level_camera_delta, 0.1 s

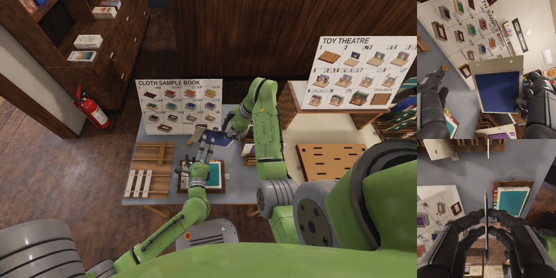R 81 627 389, -34 94 0, 1 0 -100, 0, tips 19 -7 147, 18 8 147, -18 8 146, -18 -7 146. L -41 656 333, -1 16 99, 51 -85 15, 126, tips 18 81 143, 18 -81 143, -18 -81 143, -18 81 143. Base. Head -10 60. Camera 1647, 0 87 50, 100 0 0

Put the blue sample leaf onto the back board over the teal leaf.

R501500500500500500500t500514493i500479490m500481491r500518491 L508491506516498483500t500500500i500500501m500500500r500500500 B500500500
